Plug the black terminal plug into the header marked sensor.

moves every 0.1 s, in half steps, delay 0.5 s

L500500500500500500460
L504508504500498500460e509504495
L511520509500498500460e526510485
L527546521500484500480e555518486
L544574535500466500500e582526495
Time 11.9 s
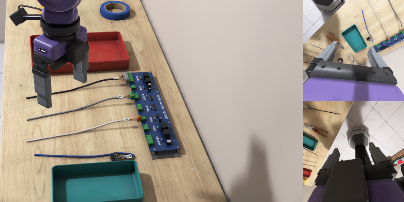C538 R429630334500600500448500415094e356574292 L467640435500600500552500585094e394560404

L557596546500448500500
L564606549500438500500
L564608551500434500500
L562608551502432498500
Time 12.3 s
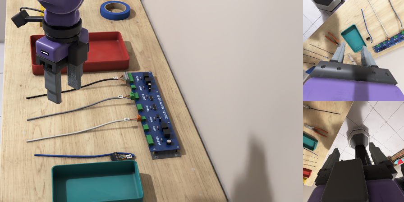C538 R429630334500600500448500415094e356574292 L468642436500600500551500586038e395561403

L560606550502432498500
L560608548502432498500
L555606542502438498500
L548606537502448498500
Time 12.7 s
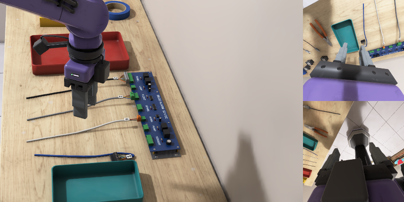C538 R429630334500600500448500415094e356574292 L479659444499600499522501598038e412566404

L535594528500464498500
L524580519
L515558512
L509538507
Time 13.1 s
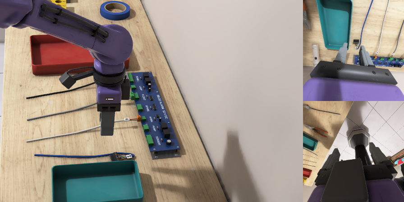C538 R429630334500600500448500415094e356574292 L489679453499600500480500598038e430578410

L506520503
L502508500
hold
hold
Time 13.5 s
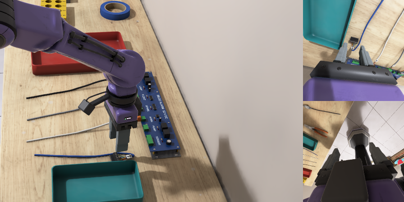C538 R430630334500600500448500415094e356574292 L495695458499600500461500592038e441591415

L500500500
hold
L500508500
L502516502500502500500
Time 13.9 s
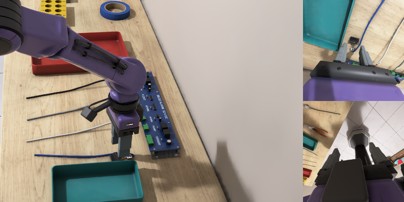C538 R429630334500600500448500415094e356574292 L496699459500600500461500592038e443594417

L502528502
L502534502500504500500
L500534500
L500526500
L500514500
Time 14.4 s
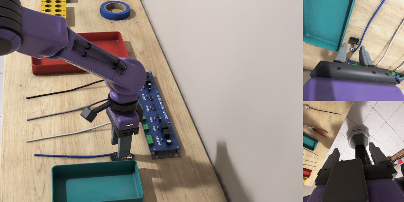C538 R429630334500600500448500415094e356574292 L496700459500600500461500592038e443594417

hold
hold
L500500500502500500497
L500500500502500500496
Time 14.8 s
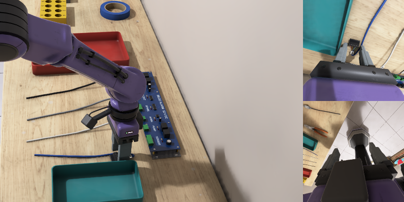C538 R429630334500600500448500415094e356574292 L497706459500600500463500593038e445598419

hold
L500498500500500500497
Le502502496
L500498500500500500497
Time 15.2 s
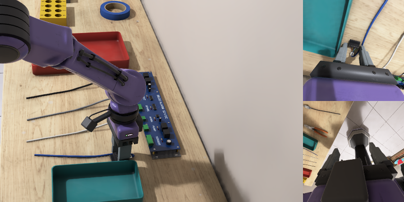C538 R429630334500600500448500415094e356574292 L497707459500600500463500593038e446599419

hold
hold
L498500500500500500496
L498504500500500500509
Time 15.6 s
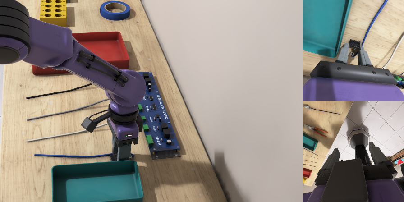C538 R429630334500600500448500415094e356574292 L497707459500600500463499593031e446599419

L500508500
L500510500
hold
hold
hold
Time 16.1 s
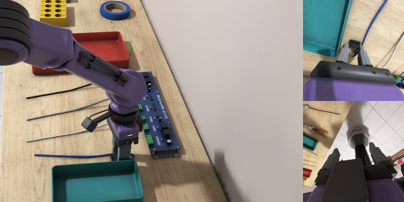C538 R429630334500600500448500415094e356574292 L497707459500600501463499593030e446599418

hold
L500502500500500500490
hold
L500500500
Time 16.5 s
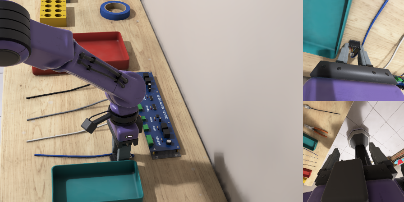C538 R429630334500600500448500415094e356574292 L497708459500600500463499593030e446600418

hold
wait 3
L500490500
L500480502500496500500
L500470504500480500500
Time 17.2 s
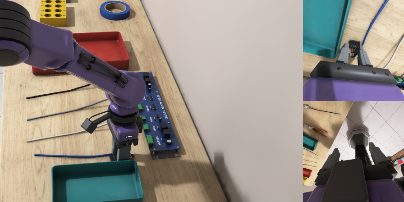C538 R429630334500600500448500415094e356574292 L497708459500600500463499593029e446600418

L500468504500460500500
L500472504500440500500
L500478502500428500500e498500482
L500482504500420500500e500504482
L500484504498418500500e500504484
L501482506500418500500e501504488
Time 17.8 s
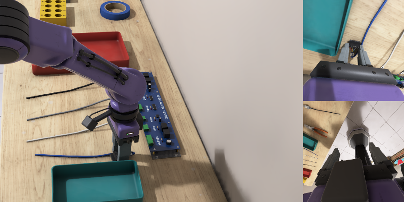C538 R429630334500600500448500415094e356574292 L497705460500600500459500591029e445598418

L501484506500418500500e499502490
L501484508500420500500e499502492
L503484508500418498500e501504492
L503486510500418500500
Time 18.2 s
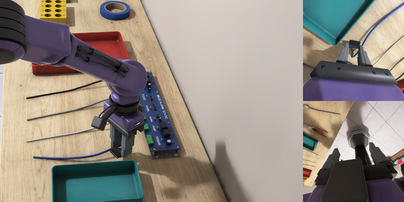C538 R429630334500600500448500415094e356574292 L497701460500600500426499567029e445598415

L501488512500418500500
L502490514500418500500
L502492516500418498500
L504496516500418498500e506512499
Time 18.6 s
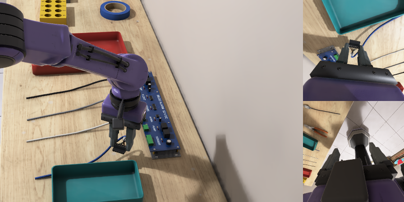C538 R429630334500600500448500415094e356574292 L497698461500600500402500522029e445598413

L504498516500418500500
L506502515500418500500
L506504515500418500500
L508506513500418498500
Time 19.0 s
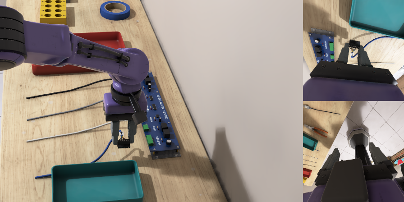C538 R429630334500600500448500415094e356574292 L498695463500600500404500471029e445599413

L508506513500418498500e508520501
L507510511500418498500
L509510511500420500500
L509512509500424500500
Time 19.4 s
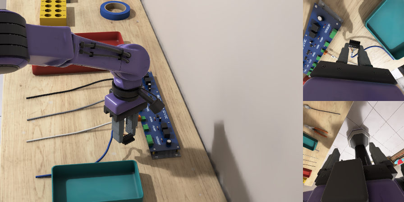C538 R429630334500600500448500415094e356574292 L498695466500600500432500427029e446601413

L513516507500430500500
L517524508500450500500
L521530508500470500500
L521528508
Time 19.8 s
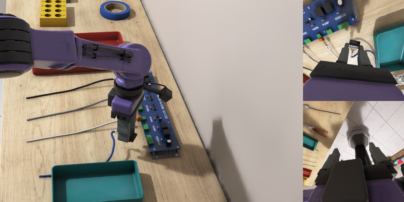C538 R429630334500600500448500415094e356574292 L500696469501600500476500403029e448604414

L517522504502496498500
hold
hold
hold
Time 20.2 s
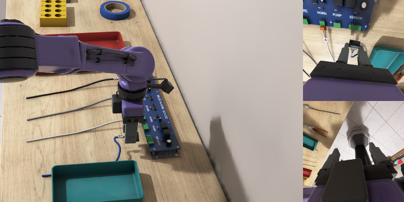C538 R429630334500600500448500415094e356574292 L502699470501600500519500402029e449608416

hold
hold
hold
L500500500
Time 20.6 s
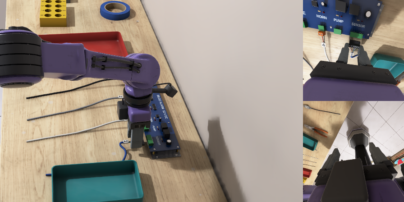C538 R429630334500600500448500415094e356574292 L505704472501600501525500403029e450612418

hold
hold
hold
hold
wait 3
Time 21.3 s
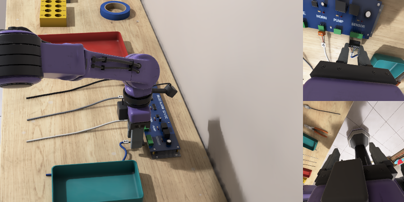C538 R429630334500600500448500415094e356574292 L505704472501600501525500403029e450612418

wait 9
L504500502498496500500
L508500503
L510500503
L510500503500498498500
L508498503
L510498503
L512498503
L514500502500500498500
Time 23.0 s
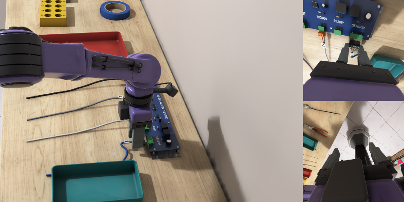C538 R429630334500600500448500415094e356574292 L506704472501600500526500403029e450612419

hold
L512502503502500496500
hold
hold
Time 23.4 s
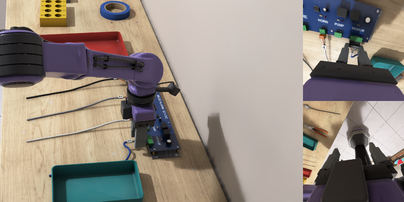C538 R429630334500600500448500415094e356574292 L507704472502600500527499404029e451613420

hold
L515502504
L521502506502500496500
L525502507501500494500
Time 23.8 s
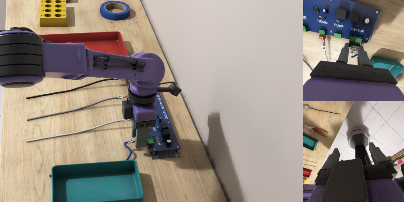C538 R429630334500600500448500415094e356574292 L508703472501600500527499404029e451614422

L527502507
L529502507
L531502509
Le502510498
hold
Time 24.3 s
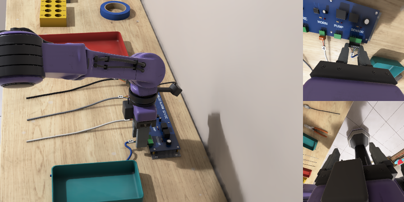C538 R429630334500600500448500415094e356574292 L508703472501600500527499404029e451614422

L515502504
L506502503502498496500
L498502500502498498500
L492500499
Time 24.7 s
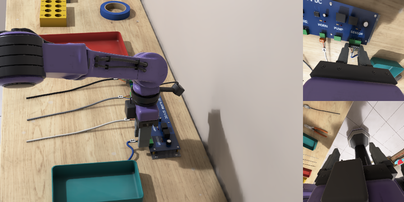C538 R428630334500600500448500415094e356574292 L509703473501600499526499403030e451616423

L492500499500498502500
hold
hold
hold
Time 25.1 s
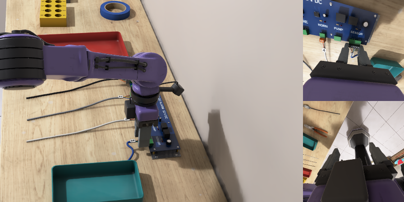C538 R429630334500600500448500415094e356574292 L509703473502600499526499403029e451616422

L496500498
L500500500500500502512
hold
L502500500500500500500
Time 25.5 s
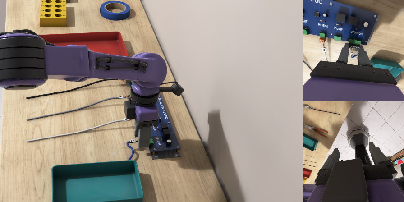C538 R430630334500600500448500415094e357574292 L509703473502600500526499404029e451615421

hold
L500500500
L498492500
L496480500
L494462499502500500500
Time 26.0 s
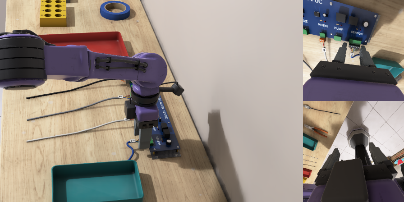C538 R429630334500600500448500415094e356574292 L509703473502600500526500404041e451615421

L490444497
L485428496
L479418494500500500540
L475414495500500500540e479446476
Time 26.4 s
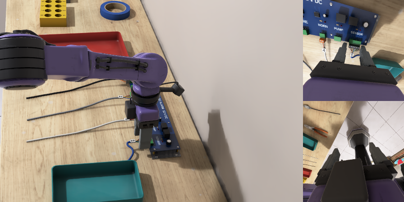C538 R429630334500600500448500415094e356574292 L510703473502600500527499404041e451615422

L471418493500500502540
L475436495500500502512
L481456496
L490478499
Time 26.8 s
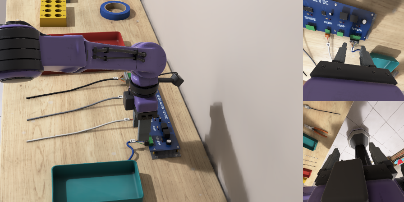C538 R429630334500600500448500415094e357574292 L508695472502600501526500404041e449609419

hold
hold
hold
hold
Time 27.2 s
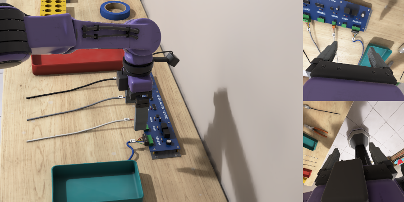C538 R429630334500600500448500415094e356574292 L503680471502600501526500404094e445599415

hold
hold
hold
hold
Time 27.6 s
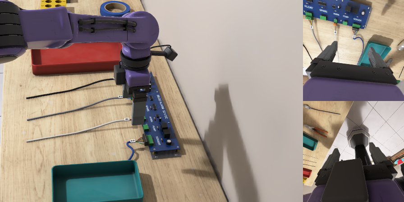C538 R429630334500600500448500415094e356574292 L502677471502600501526500404094e444597414

hold
hold
hold
hold
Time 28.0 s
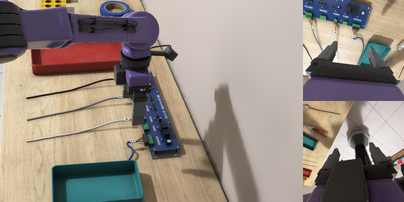C538 R429630334500600500448500415094e356574292 L502677471501600501526500404094e445597414

hold
hold
hold
hold
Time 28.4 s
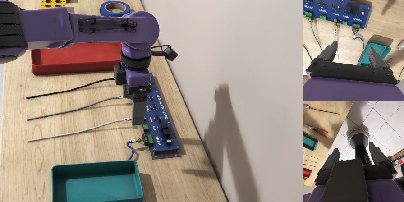C538 R429630334500600500448500415094e356574292 L502677471501600501526500404094e445597414

done
